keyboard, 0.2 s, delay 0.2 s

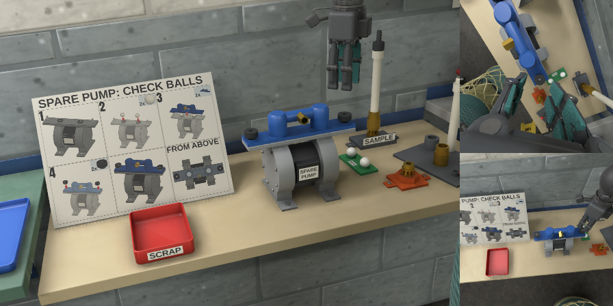R 225 340 1005, -2 100 -1, 49 2 87, 45. Camera 1406, -3 45 89, 100 8 0

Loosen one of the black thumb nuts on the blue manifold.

-
